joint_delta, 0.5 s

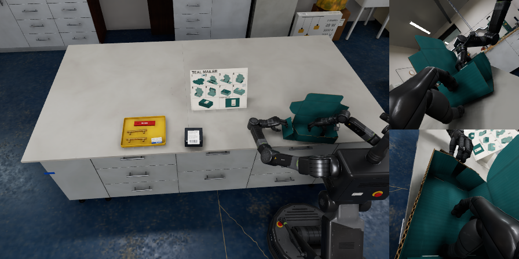R joints 52 22 -51 92 -121 71 169, 501 -17 17, 1 1 -100, 47 88 1, 66, tips 14 3 124, 23 83 125, 7 85 125, -10 41 65, -22 39 59. L joints 44 28 -15 48 117 -94 -93, 526 214 33, 6 -75 -66, -5 66 -75, 41, tips 15 -20 124, 24 -77 126, 6 -76 125, -10 -40 66, -22 -39 60. Torso joints 273. Base. Camera -690 865 1466, 65 -2 -76, -3 -100 0

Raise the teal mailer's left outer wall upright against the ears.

R487501494491497489492498t501505501i501503500m500502501r500500499l500500500 L473469525522530512502520t500513500i500492499m500495500r500500500l500500500 T499 B500500500
